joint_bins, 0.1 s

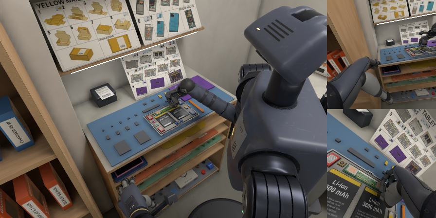R joints -8 21 20 122 4 -88 33, 412 -448 23, 1 0 -100, 72 -70 1, 0, tips 18 40 105, 20 51 106, 6 43 71, -10 40 63, -21 39 57. L joints -4 33 5 134 71 -71 5, 390 146 145, -3 -56 -83, -84 46 -28, 96, tips 15 12 123, 21 -106 124, 4 -106 125, -13 -107 122, -28 -104 102. Torso joints 688. Camera 219 468 817, 20 -73 -66, -97 -23 -4

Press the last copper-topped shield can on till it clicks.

128 128 128 127 127 129 128 0 128 128 128 128 128 128 128 128 128 128 128 127 128 128 127 128 128 128 128 128 128 128 255 128 128 128 128 128 128 128 128 128 128 128 128 128 128 128 128
